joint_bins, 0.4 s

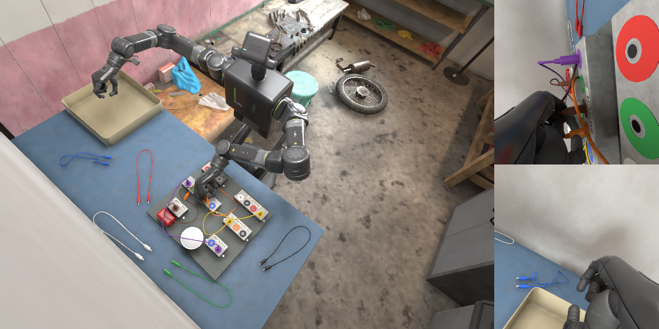R joints 80 88 -50 104 88 -50 20, 535 -433 188, 37 21 -90, 92 0 38, 11, tips 18 29 106, 17 65 108, 6 43 74, -10 40 66, -22 39 60. L joints 121 32 -121 121 31 -82 52, 562 170 67, 50 65 -58, -82 57 -7, 0, tips 16 -37 106, 18 -58 109, 6 -45 62, -10 -43 56, -22 -42 51. Torso joints 185. Base. Camera 897 471 1103, -48 -23 -85, -62 78 13

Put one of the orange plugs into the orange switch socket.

128 128 128 128 128 128 128 28 128 128 128 128 128 128 128 128 128 128 128 128 128 128 128 128 128 128 128 128 128 128 27 125 156 145 122 100 144 128 130 135 128 130 135 128 130 132 128 128 128 128
